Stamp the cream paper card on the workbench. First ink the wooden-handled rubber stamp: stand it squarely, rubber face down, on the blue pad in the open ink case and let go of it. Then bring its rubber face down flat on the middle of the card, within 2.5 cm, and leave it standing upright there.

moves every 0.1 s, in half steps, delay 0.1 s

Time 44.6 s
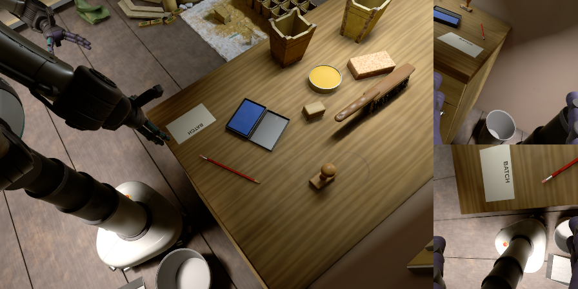C563 R460603317510591539553528420083t500450596i508549597m492549597e417523306 L390619387569519430437467430083t500550596i508451597m492451597e331568399

hold
hold
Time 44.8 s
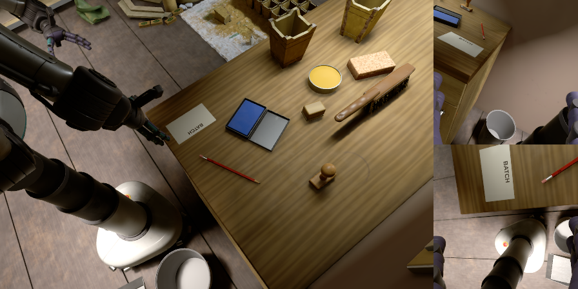C563 R460603317510591539553528420083t500450596i508549597m492549597e417523306 L390619387569519430437467430083t500550596i508451597m492451597e330568399

hold
R515502494500500498500t500501500e512504507
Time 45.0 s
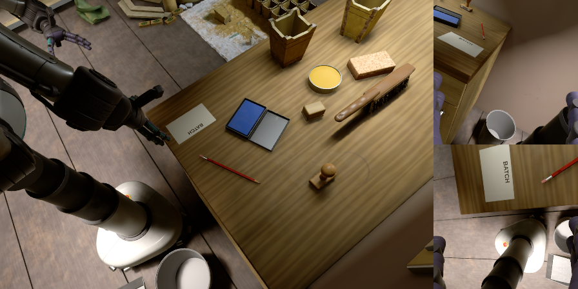C563 R460603317510591539553528420083t500450596i508549597m492549597e417523306 L390619387569519430437467430083t500550596i508451597m492451597e331568399

R532504488501502496500t500504500i500496500m500496500e527510516
R555508482502504489500t500507500i500493500m500493500e541516525
